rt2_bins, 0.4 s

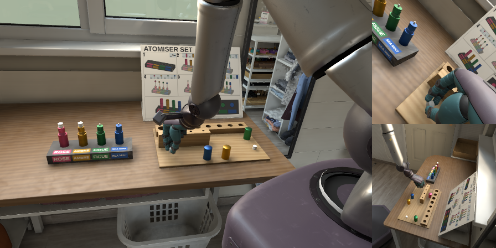R 546 38 45, 7 0 -100, 100 0 7, 5, tips 15 35 124, 24 54 125, 6 57 125, -10 40 62, -21 40 56. Camera -31 339 479, 76 -45 -47, -48 -87 7

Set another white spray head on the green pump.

0 163 180 170 128 128 132 255 128 128 128 128 128 128 128 128 128 128 128 126 128 129 127
